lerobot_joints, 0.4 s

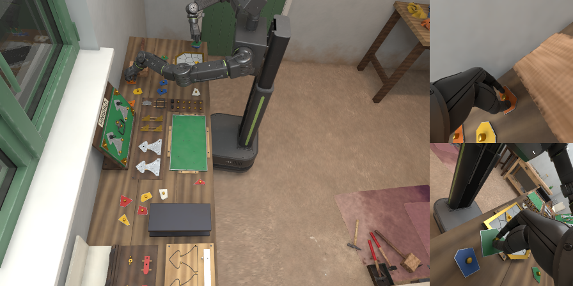R joints 90 76 -103 114 122 -72 -87, 362 -265 77, 0 0 -100, -43 90 0, 1, tips 14 29 105, 13 48 106, 6 37 54, -8 36 48, -18 35 44. L joints 78 19 -92 58 49 -60 66, 700 137 20, 0 0 -100, -97 -25 0, 9, tips 12 -24 105, 13 -55 105, 5 -36 62, -8 -34 55, -18 -32 50. Torso joints 664. Base. Camera 206 1384 1251, -4 -58 -81, -99 -10 11
{"right_j1.pos": 89.7, "right_j2.pos": 76.2, "right_j3.pos": -102.7, "right_j4.pos": 114.2, "right_j5.pos": 122.3, "right_j6.pos": -72.5, "right_j7.pos": -86.7, "right_grip.pos": 1, "right_thumb_x.pos": 14.0, "right_thumb_y.pos": 29.5, "right_thumb_z.pos": 104.6, "right_index_x.pos": 13.2, "right_index_y.pos": 48.3, "right_index_z.pos": 105.9, "right_middle_x.pos": 5.7, "right_middle_y.pos": 37.1, "right_middle_z.pos": 54.2, "right_ring_x.pos": -8.3, "right_ring_y.pos": 35.9, "right_ring_z.pos": 48.0, "right_little_x.pos": -17.9, "right_little_y.pos": 35.1, "right_little_z.pos": 43.8, "left_j1.pos": 77.5, "left_j2.pos": 19.2, "left_j3.pos": -91.8, "left_j4.pos": 57.7, "left_j5.pos": 48.9, "left_j6.pos": -59.7, "left_j7.pos": 66.4, "left_grip.pos": 12, "left_thumb_x.pos": 12.5, "left_thumb_y.pos": -23.8, "left_thumb_z.pos": 104.6, "left_index_x.pos": 12.8, "left_index_y.pos": -55.3, "left_index_z.pos": 105.2, "left_middle_x.pos": 5.2, "left_middle_y.pos": -36.4, "left_middle_z.pos": 62.3, "left_ring_x.pos": -8.2, "left_ring_y.pos": -34.0, "left_ring_z.pos": 55.4, "left_little_x.pos": -18.0, "left_little_y.pos": -32.3, "left_little_z.pos": 49.6, "t1.pos": 664.4, "forward.pos": 0.0, "left.pos": 0.0, "turn_left.pos": 0.0}

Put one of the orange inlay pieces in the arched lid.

{"right_j1.pos": 89.7, "right_j2.pos": 76.2, "right_j3.pos": -102.7, "right_j4.pos": 114.2, "right_j5.pos": 122.4, "right_j6.pos": -72.5, "right_j7.pos": -86.7, "right_grip.pos": 0, "right_thumb_x.pos": 13.0, "right_thumb_y.pos": 38.5, "right_thumb_z.pos": 102.6, "right_index_x.pos": 15.2, "right_index_y.pos": 38.3, "right_index_z.pos": 102.9, "right_middle_x.pos": 5.7, "right_middle_y.pos": 37.1, "right_middle_z.pos": 54.9, "right_ring_x.pos": -8.4, "right_ring_y.pos": 36.1, "right_ring_z.pos": 47.8, "right_little_x.pos": -17.6, "right_little_y.pos": 35.1, "right_little_z.pos": 43.7, "left_j1.pos": 77.3, "left_j2.pos": 19.2, "left_j3.pos": -91.9, "left_j4.pos": 57.7, "left_j5.pos": 48.6, "left_j6.pos": -59.5, "left_j7.pos": 66.6, "left_grip.pos": 7, "left_thumb_x.pos": 12.5, "left_thumb_y.pos": -28.8, "left_thumb_z.pos": 104.6, "left_index_x.pos": 12.8, "left_index_y.pos": -51.3, "left_index_z.pos": 105.2, "left_middle_x.pos": 5.6, "left_middle_y.pos": -36.6, "left_middle_z.pos": 62.8, "left_ring_x.pos": -8.1, "left_ring_y.pos": -33.8, "left_ring_z.pos": 55.0, "left_little_x.pos": -17.8, "left_little_y.pos": -32.3, "left_little_z.pos": 49.1, "t1.pos": 664.4, "forward.pos": 0.0, "left.pos": 0.0, "turn_left.pos": 0.0}
